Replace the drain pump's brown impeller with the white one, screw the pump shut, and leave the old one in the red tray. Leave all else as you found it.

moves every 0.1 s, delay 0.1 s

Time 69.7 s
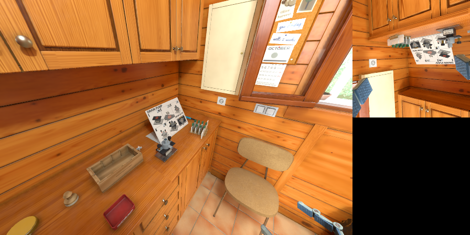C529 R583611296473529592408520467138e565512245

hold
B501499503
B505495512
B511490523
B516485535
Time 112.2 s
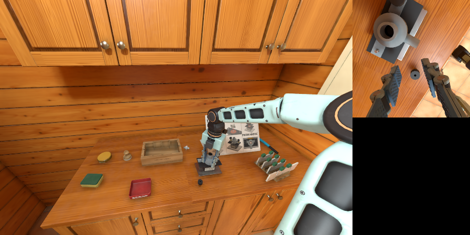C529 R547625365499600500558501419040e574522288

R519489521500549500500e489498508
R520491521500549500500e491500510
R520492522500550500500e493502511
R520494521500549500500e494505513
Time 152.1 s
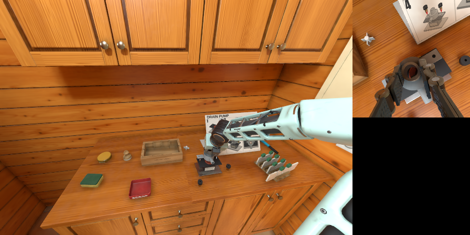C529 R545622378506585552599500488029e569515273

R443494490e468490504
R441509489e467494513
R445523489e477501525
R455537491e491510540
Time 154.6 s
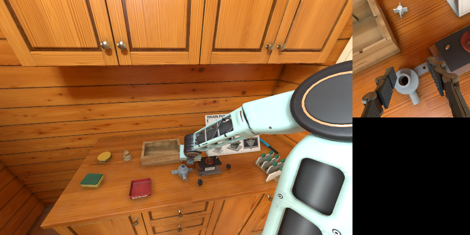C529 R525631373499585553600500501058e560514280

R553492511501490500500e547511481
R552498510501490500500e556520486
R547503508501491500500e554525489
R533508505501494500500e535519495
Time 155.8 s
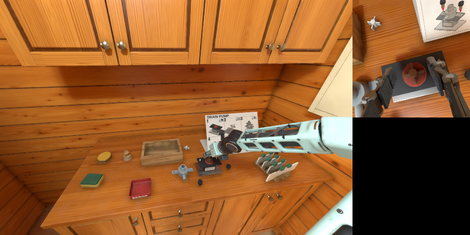C529 R552635378490584554599500517052e584524276

R500514500
R500508500
hold
hold
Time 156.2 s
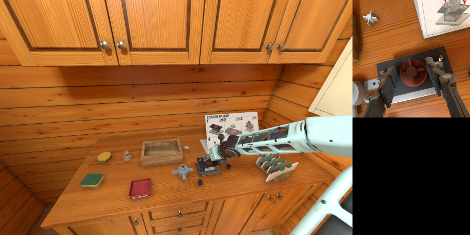C529 R552640378490584554599500517052e583523279

R500500499500500499460
R500500500500500499460
R499500500500500500460
R500500500500500501460
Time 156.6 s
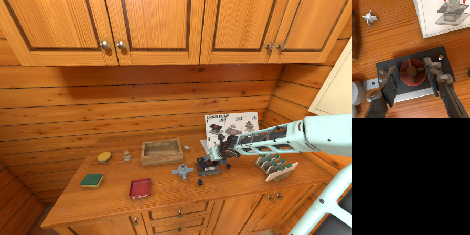C529 R552640378491584554599499517042e582523279

R500500500500500500490
R500500500500500500490
R499500500500500500490
R500500500
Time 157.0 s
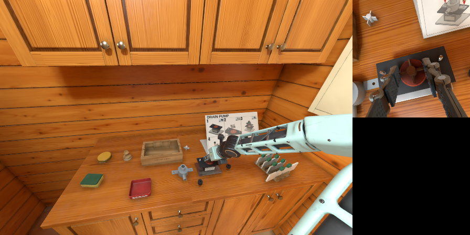C529 R552640378491584554599500517041e582523279

hold
hold
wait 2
R500494500
R499487499
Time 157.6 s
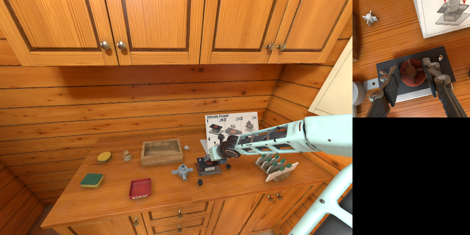C529 R552640378491584554599500517041e582523278

R493484497500499500500
R484485495
R468487489499497500500e487490493
R452489484499494500500e481488496
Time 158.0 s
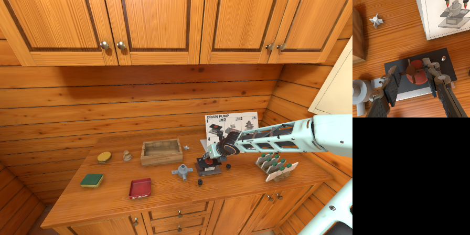C529 R547633376490584554598500518041e580520274

R444493481500492500500e474486498
R442496480500492500500e472488500
R442498479499492500500
R441499479499492501500
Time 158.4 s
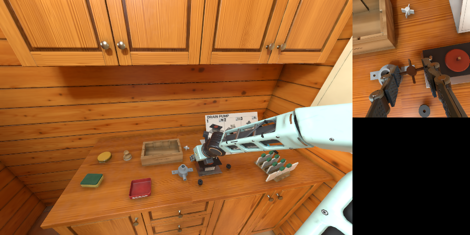C529 R523630368485584552596499528041e566514274

R440501479499491501500
R442502479500491501500e471493506
R441503479500491501500e470495507
R442504479500492501500e471497508
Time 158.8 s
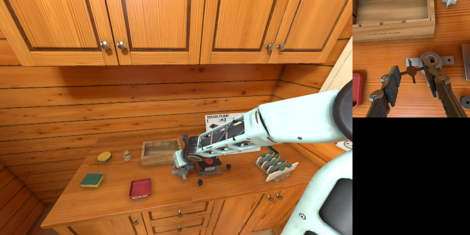C529 R494631357477584549591500542041e551511275

R442506480500492501500
R443507480500491501500
R443511480500491501500e487510533
R445514480500492500500e488515542
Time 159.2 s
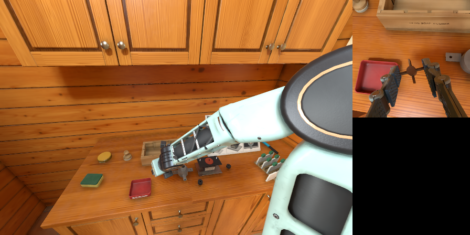C529 R469634348471584546585500553041e542512285

R456519484500494501500e487518543
R468521489500496501500e487519539
R484514494
hold
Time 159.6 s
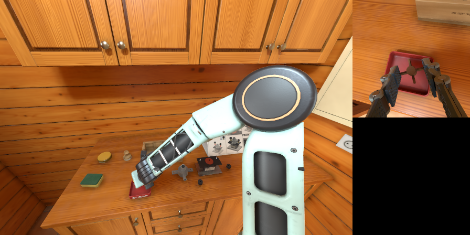C529 R455642343468584545582500557041e537519300

hold
hold
R495510502
R492519504501499499500
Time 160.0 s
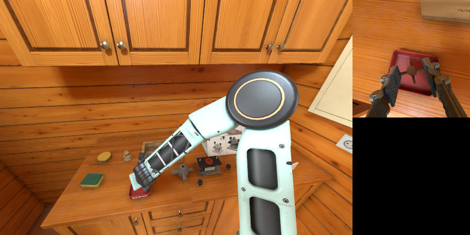C529 R454643343468584544582501558041e537521303

R493524504
R496524502
R499523500
R500521500
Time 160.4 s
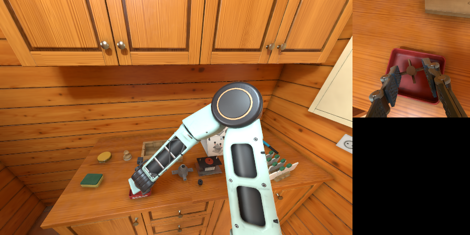C529 R452652344468584545581499558041e534530314

R500514500
R500508500
hold
hold
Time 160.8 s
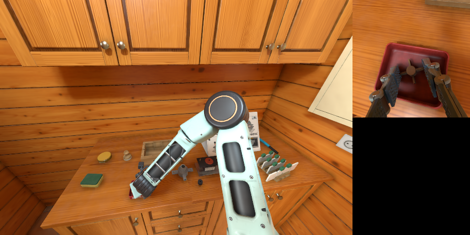C529 R452657344468583545581499558041e533533318

R500501499499500500514
R500501499499500500506
hold
R500500500
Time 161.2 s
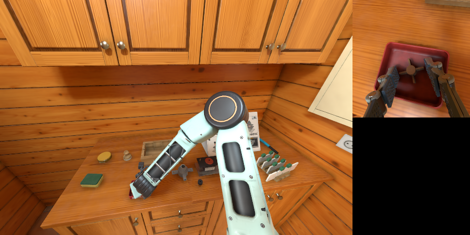C529 R452658344468584545581500558048e533533318

R500497500
R500484500
R501469501
R505462505500499500500
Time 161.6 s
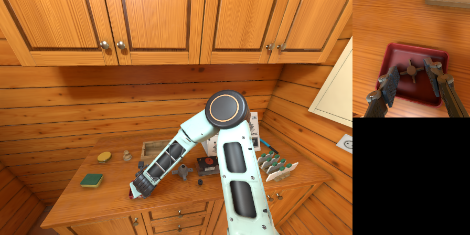C529 R452653344468584544581500558048e534527311

R510462511500498499500
R519470523499496496500e519482472
R525478532497493494514e531498494
R533484541496490493500e544513513
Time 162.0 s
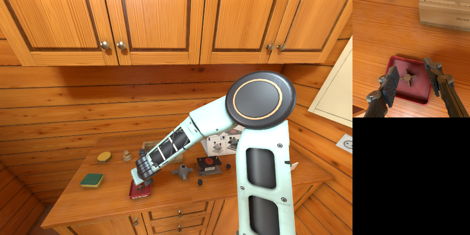C529 R460637353470586541578497563050e543520300

R537487545496489492500e551524524
R539491546496488491500e548532527
R540494547496487491500e541535526
R541496548495487492500e532536525
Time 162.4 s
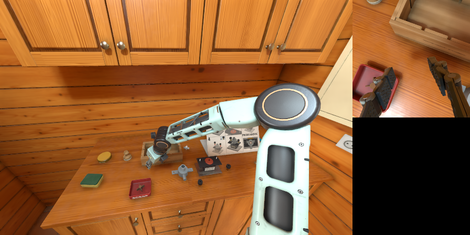C529 R474633370474591532567493574062e564532311

R541497548495487492500e522535524
R540499548496487492500e513534524
R540500548496487492500e506533524
R540503548495487493500
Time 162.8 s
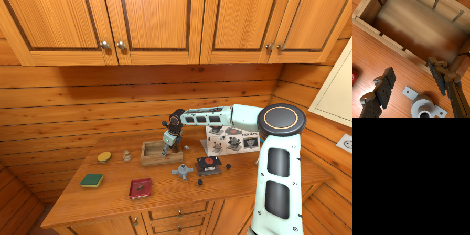C529 R492632391479596520550493586062e571548322

R540505549495487493500
R539508548496487493500
R537510546496487493500
R534516542496489494500
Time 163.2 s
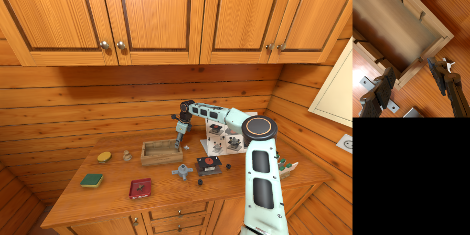C529 R511635414485599506529499596062e564563333

R529524537498492495500
R521530526500495496500
R509532513501497498500e493524508
R501525504
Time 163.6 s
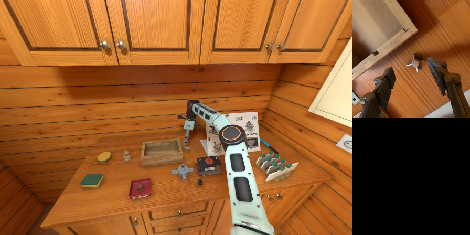C529 R520647425488599501520502598062e554577340

R499512501
hold
hold
hold
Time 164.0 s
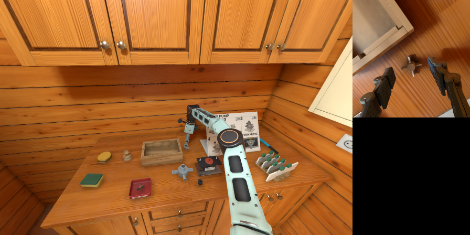C529 R520650425489599502520500598062e555577340

R501510499500501499491
R502519498
R502522499500501499500
R501517499
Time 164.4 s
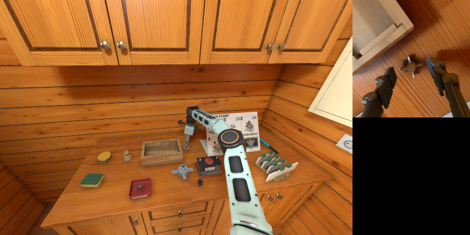C529 R520656425491600502522500598053e556579340

R499509500
R500503500
hold
R500500500500500500460
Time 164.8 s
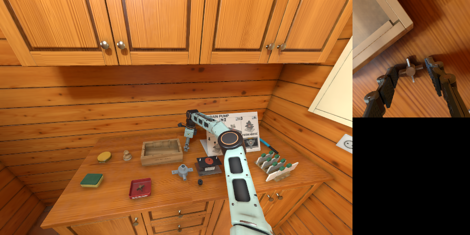C529 R520658425491600502522500598053e556580341

R500500500500500500460
R500500500500500500460
R500500500500500500460
R500500500500500500490
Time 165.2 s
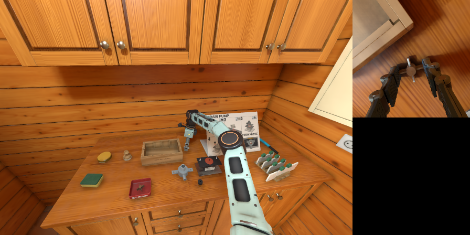C529 R520658425491600502522500598042e556580341

R499500500500500500490
R500500500500500500490
hold
hold
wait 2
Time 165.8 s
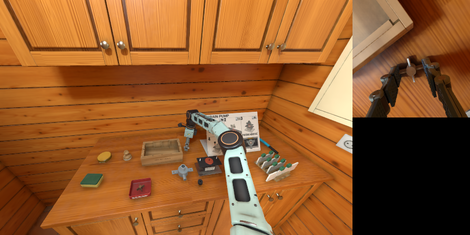C529 R520658425491600502522500598041e556580341

R501485498500503500500
R503471494500507500500
R511461484499517500500e521471487
R519461473499527500500e533462479
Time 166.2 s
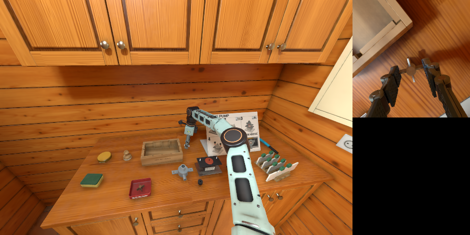C529 R522648421492600503534500594041e561572337

R525466465499532500500e538458470
R528473459499532500500e537459465
R530479456498532500500
R530483455498533501500
